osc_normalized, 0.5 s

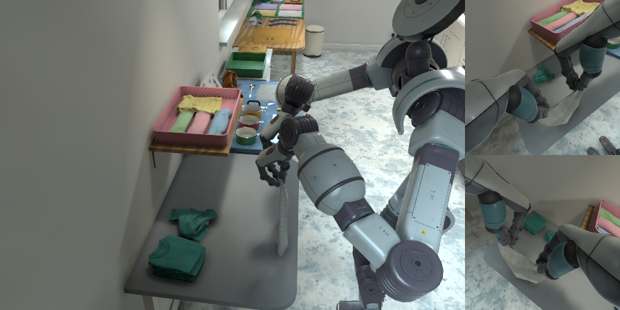R 473 122 1102, -27 16 -95, 95 22 -23, 0, tips 19 47 154, 30 62 155, 5 61 155. L 471 236 1101, -27 -17 -95, -95 20 24, 0, tips 20 -49 154, 31 -63 155, 6 -62 154. Base. Camera 456 1285 1892, 13 -82 -56, -99 -15 -1

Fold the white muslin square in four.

[0.160, -0.001, -0.084, 0.012, -0.124, 0.003, 1.00, 0.000, 0.000, 0.000, 0.000, 0.000, 0.000, 0.000, 0.000, 0.000, 0.157, 0.006, -0.084, 0.000, -0.120, -0.005, 1.00, 0.000, 0.000, 0.000, 0.000, 0.000, 0.000, 0.000, 0.000, 0.000, 0.000, 0.000, 0.000]
